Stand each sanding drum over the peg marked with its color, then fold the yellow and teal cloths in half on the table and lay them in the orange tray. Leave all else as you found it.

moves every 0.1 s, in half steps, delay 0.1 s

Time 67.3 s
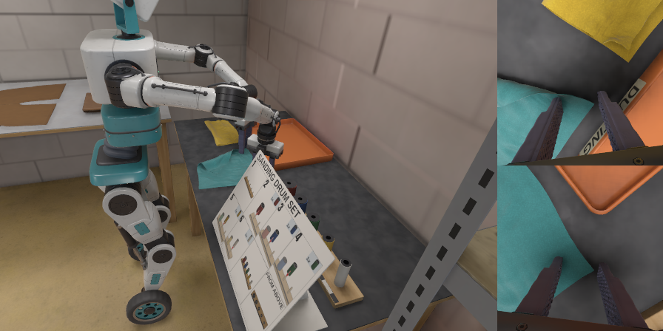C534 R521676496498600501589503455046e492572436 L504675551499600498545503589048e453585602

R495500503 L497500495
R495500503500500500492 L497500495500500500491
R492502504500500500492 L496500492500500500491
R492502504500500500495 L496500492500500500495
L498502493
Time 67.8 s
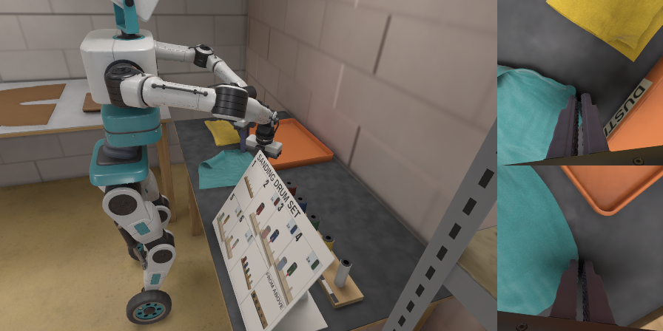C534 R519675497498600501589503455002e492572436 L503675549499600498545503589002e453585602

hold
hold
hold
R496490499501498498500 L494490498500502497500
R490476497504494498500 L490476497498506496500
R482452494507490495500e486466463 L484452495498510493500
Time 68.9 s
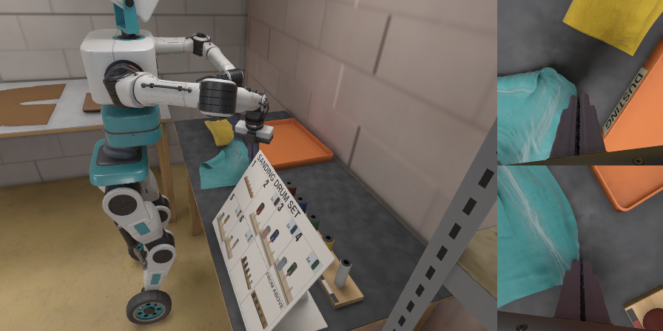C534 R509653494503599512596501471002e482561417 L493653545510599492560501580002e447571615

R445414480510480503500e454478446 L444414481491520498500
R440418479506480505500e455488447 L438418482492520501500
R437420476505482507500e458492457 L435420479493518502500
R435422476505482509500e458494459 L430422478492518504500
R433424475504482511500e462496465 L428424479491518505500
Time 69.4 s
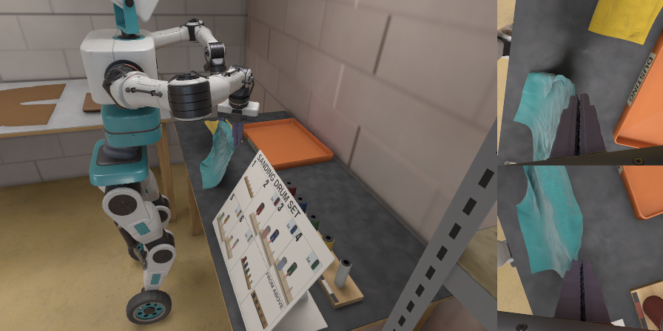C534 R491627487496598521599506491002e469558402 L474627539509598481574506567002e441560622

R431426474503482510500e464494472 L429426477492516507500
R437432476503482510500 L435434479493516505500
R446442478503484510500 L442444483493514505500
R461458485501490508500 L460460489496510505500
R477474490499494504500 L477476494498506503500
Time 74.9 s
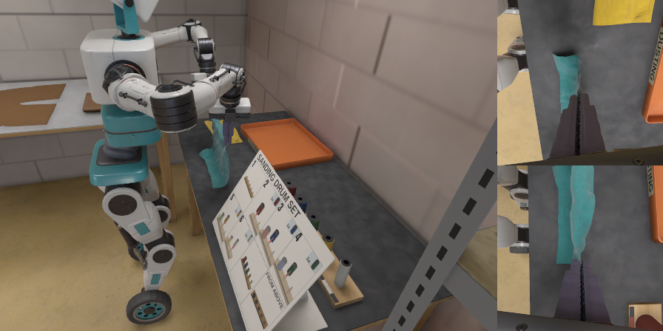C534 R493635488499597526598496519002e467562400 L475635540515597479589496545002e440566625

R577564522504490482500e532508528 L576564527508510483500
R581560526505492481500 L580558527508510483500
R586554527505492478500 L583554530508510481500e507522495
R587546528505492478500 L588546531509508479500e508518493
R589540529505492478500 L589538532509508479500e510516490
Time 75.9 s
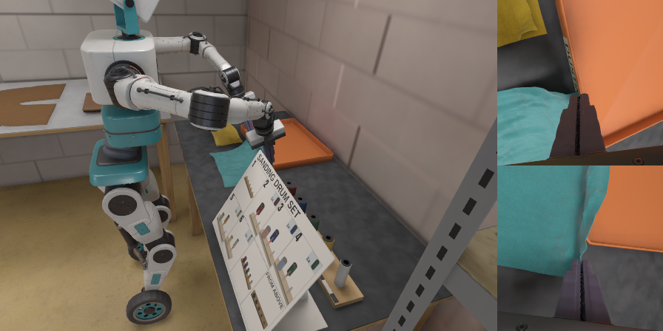C534 R530655500523591533589466531002e482568415 L512655553538592488590467529002e444576620

R457496484492494507500 L457496487501506508500
R437492476490492513500 L435492479500506516500
R430492476489492514500 L429492477501506518500
R445492480491494511500 L445492482502506514500
R464496487494496508500 L465494490501504508500
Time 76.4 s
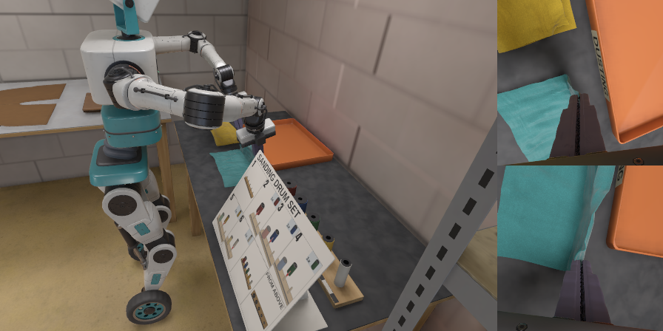C534 R515654495513595527589477538002e478566411 L497654547527595487594477524002e443575621

R484498495 L482498496
R497500498
hold
hold
hold
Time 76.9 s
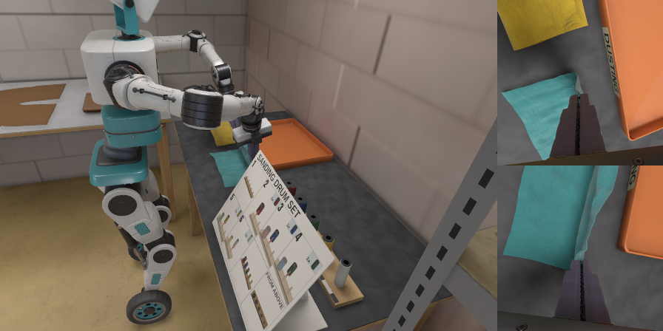C534 R513653494511596526590479539002e478566410 L495653547525596486595479524002e443574621

hold
hold
hold
R492502497496496499500 L492504497503506502500
R482506494493490499500 L482508494506512505500
R471510492487482500500 L472512491511516509500
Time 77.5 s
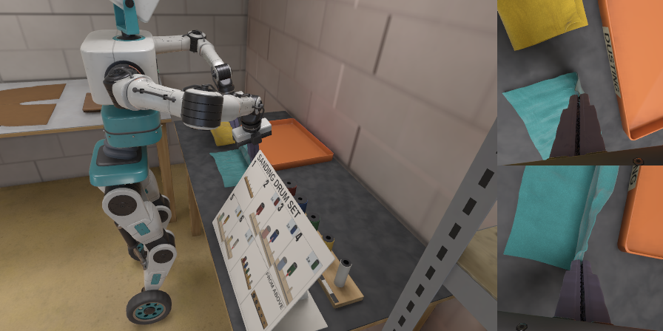C534 R511654494510596525589480542002e478566411 L494654546523596487596480520002e444574620

R462516490483474502500e512486517 L463514486513522510500
R460520489482470501500e514490518 L461518485511528511500
R462524490484470500500e514498521 L462524483511530511500
R463530492486470502500 L464530484511530511500
R466532491486470502500 L467532487510530510500
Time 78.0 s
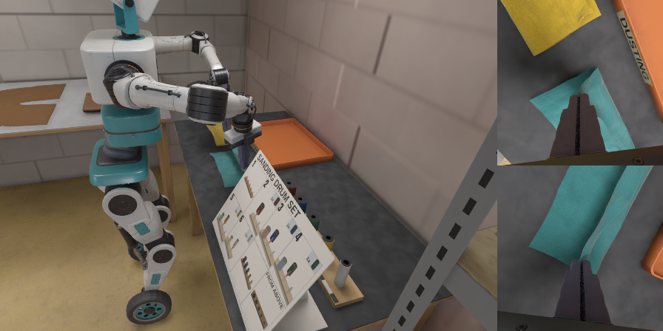C534 R501659491505599512575488565002e482564416 L484659542511599494599488495002e448575613

R468536492488470503500 L470536489508530509500
R472538493490468503500 L473538489507530508500
R477540494490468503500 L477540490505530507500
R478540495493472502500 L479540491505530507500
R485534496494478501500 L485532493503524505500e509510479
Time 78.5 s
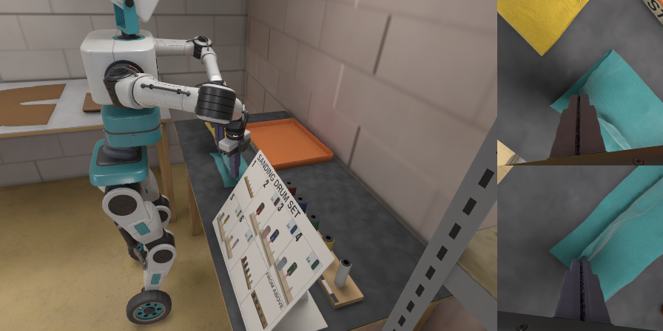C534 R493671489500600502550498587002e486568422 L476671539502600499593498463002e451580607

R490524497497484500522e505516509 L490524497502516504522
R494512495e500510500 L494512501
R497502495e497508495 L494504501
R500498497500500500500e498502499
hold
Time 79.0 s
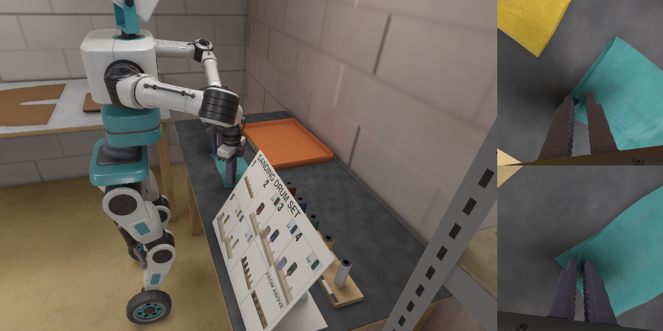C534 R491674488500600500544500590024e486570422 L474674539500600500590500456024e452581606

R500500500 L500498500
hold
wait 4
R499498502
hold
hold
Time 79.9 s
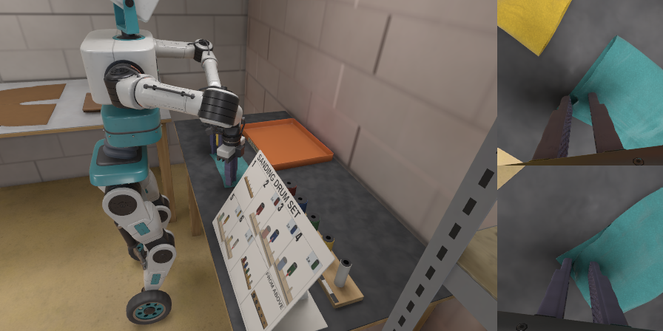C534 R491674488500600500544500590024e486570422 L474674539500600500590500457024e452581606

hold
R496502489 L491502505
R489504479 L479502511
R485500470e480510464 L469500514
R483492466e473512456 L466492517
R490468477e476502466 L479468511
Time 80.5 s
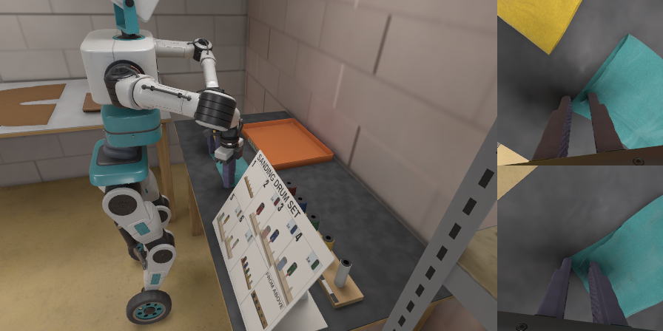C534 R488673482500600501544499590024e482571415 L467674542500600500590500457024e450580610

R497448490499502502522e483484476 L493448505500498500522
R507450501499514502500 L508450503500486500500
R517464508499528502500 L516464505500474503500
R521480509499534502500 L522478505500468503500
R523492510499534502500 L523492506500464503500
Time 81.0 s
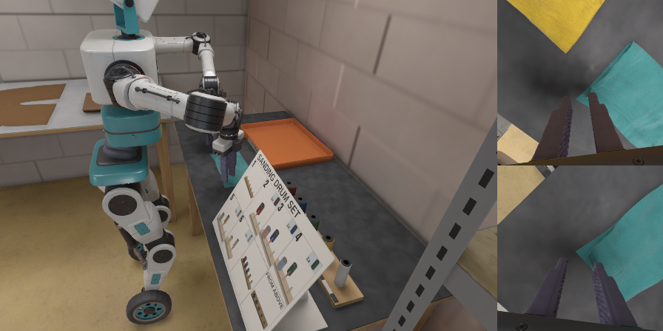C534 R491663482499600500559500581046e480568413 L470663543500600500596500473043e449574612

R521500509499534502500 L523500503499464502500
R521502509499536502500 L523504503500464500500
R521504509500536500500 L522504505500464500500
R521504509500534500500 L522502505500466500500
R521504509500534500500e509496515 L523502506500466500500
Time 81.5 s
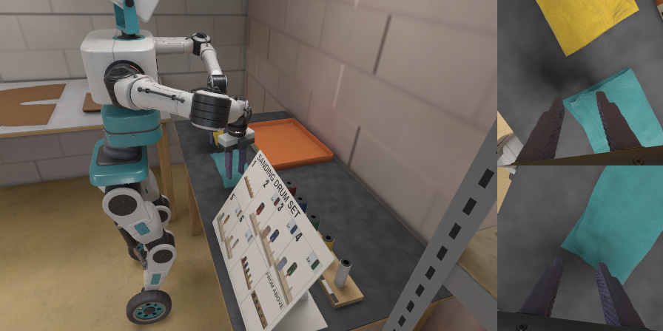C534 R497663485498600500583502556046e483569416 L476663544499600499600501507046e449576612

R521504509502536501500 L522504505499464502500
R519502508500536503500 L520504503499464502500
R519502508499534502500 L522504505500466500500
R521504509500534500500 L521504506500466500500
R519504508500536500500 L521504506499464502500
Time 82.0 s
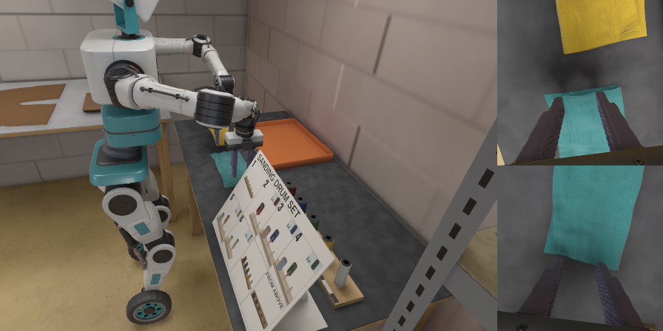C534 R502664487497600500597503525046e485569419 L482664546498600498591503541046e449577611

R519502508499536502500 L522502505499464502500
R521502509499534502500 L522502505500464500500
R521504509500534500500 L522504505500466500500e505498491
R521504509500534500500 L523504503500466500500
R521504509500534500500 L523504503500464500500
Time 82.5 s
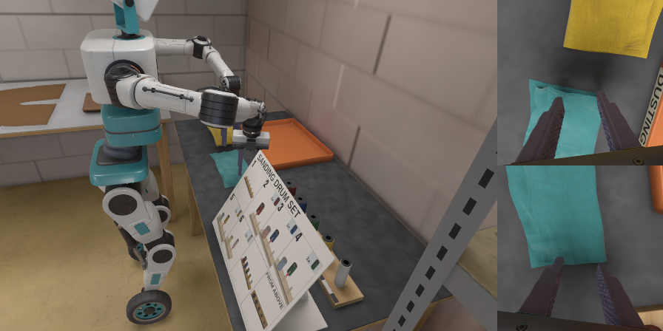C534 R508665489496600501600504494046e487570423 L488665547498600497574504567046e450578610

R521504509502536501500 L522504505499464502500
R523502510502536501500 L522502505499466502500
R521504509499532502500 L522502505500468500500
R517504508499526502500 L519502505500474500500
R512502504500518500500 L513502503500482500500
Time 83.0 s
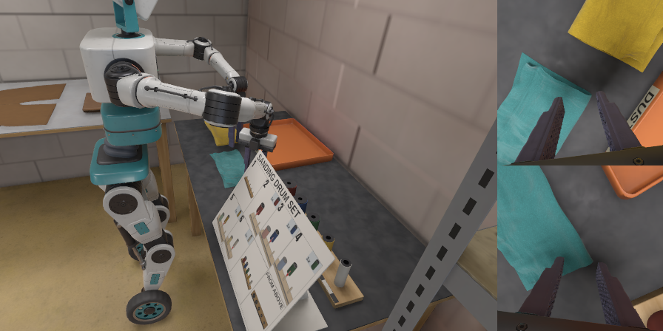C534 R513666492495600502592506462046e488571426 L494666548498600496548505587046e451579608

R506500502
R502498501500502500500 L503500500500498500500
hold
hold
R498510499 L497510498
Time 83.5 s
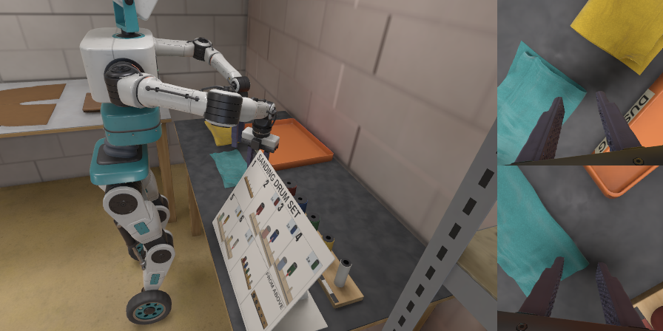C534 R514666492495600502590506457046e488571427 L495666548497600495543505590046e451580608

R496522499500502500500 L494522495500502500500
R494532498 L494532495500504500500
R494536498500502500500 L495536496
R496532499 L498532496
R498524499500502500485 L498524499500500500485
